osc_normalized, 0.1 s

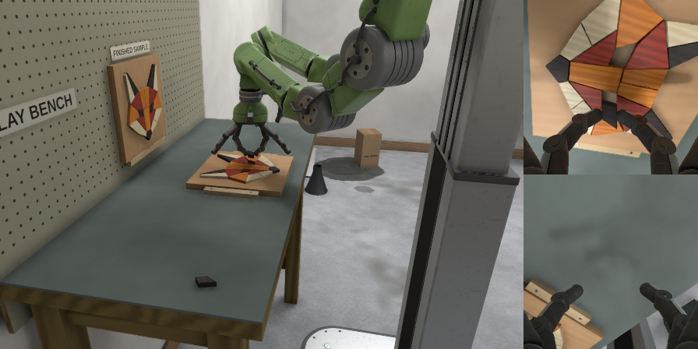R 423 -393 85, 0 0 -100, -69 -72 0, 126, tips 18 -102 129, 18 104 128, -18 41 147, -18 -41 147. L 403 -127 59, 0 0 -100, 98 22 0, 126, tips 18 100 131, 18 -103 128, -18 -16 147, -18 14 147. Base. Camera 142 895 449, 20 -90 -39, -98 -22 0

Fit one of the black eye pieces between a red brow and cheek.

[0.000, 0.000, 0.000, 0.000, 0.000, 0.000, -1.00, 0.000, 0.000, 0.000, 0.000, 0.000, 0.000, 0.000, 0.000, 0.000, 0.000, 0.000, 0.000, 0.000, 0.001, -0.024, -0.012, 0.002, -0.014, -1.00, 0.000, 0.000, 0.000, 0.000, 0.000, 0.000, 0.000, 0.000, 0.000, 0.000, 0.000, 0.000, 0.000, 0.000, 0.000]
